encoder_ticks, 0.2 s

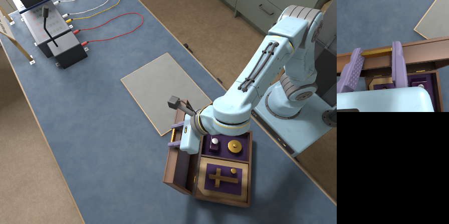R joints 25 20 44 83 -80 77 -125, 633 -49 249, 51 -50 -70, -70 -71 -1, 44. Torso joints 349. Camera 760 185 890, -20 -41 -89, -83 56 -7
2336,2278,2543,2994,1139,2921,623,44,349

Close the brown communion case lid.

2331,2254,2548,3012,1149,2931,628,37,349
